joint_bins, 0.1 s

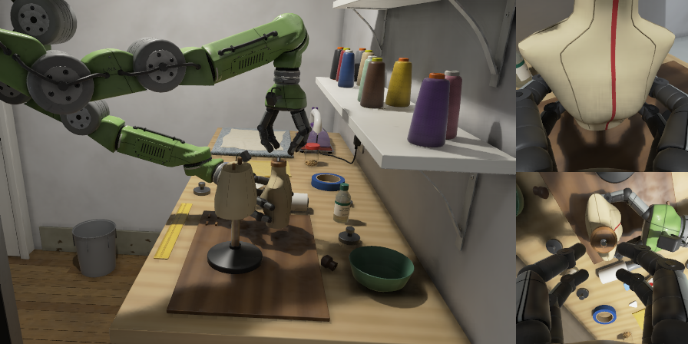R joints -23 54 33 21 127 137 3, 646 33 1141, 1 -2 -100, -84 55 -2, 36, tips 18 -26 146, 18 26 147, -18 25 146, -18 -26 147. L joints -7 -28 81 22 93 -32 5, 636 16 996, 78 -56 -28, -58 -81 1, 86, tips 18 53 146, 18 -49 146, -18 -45 146, -18 46 147. Torso joints 820. Base. Camera 460 -918 1410, 13 94 -33, 99 -12 4

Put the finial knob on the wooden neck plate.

127 123 140 120 130 125 87 73 128 128 128 128 128 128 128 128 128 128 128 128 128 128 128 128 128 128 128 143 128 128 128 128 128 128 128 128 128 128 128 128 128 128 128 128
